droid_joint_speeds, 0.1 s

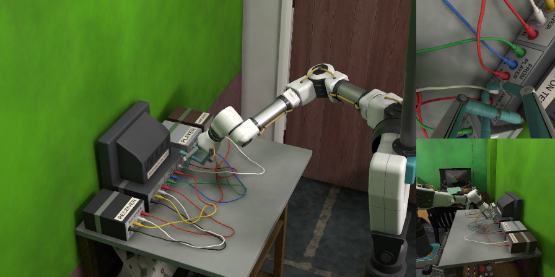R joints 89 42 -104 101 48 -60 74, 760 -181 44, 55 0 -84, 84 0 55, 34, tips 0 53 154, 8 3 199, -7 4 199. Torso joints 292. Base. Camera -83 1517 1454, 34 -76 -56, -92 -40 -1

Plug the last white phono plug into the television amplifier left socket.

[0.00, 0.00, 0.00, 0.00, 0.00, 0.00, 0.00, 0.78, 0.000, 0.000, 0.000, 0.000, 0.000, 0.000, 0.000, 0.000, 0.000, 0.000, 0.000, 0.000, 0.00]
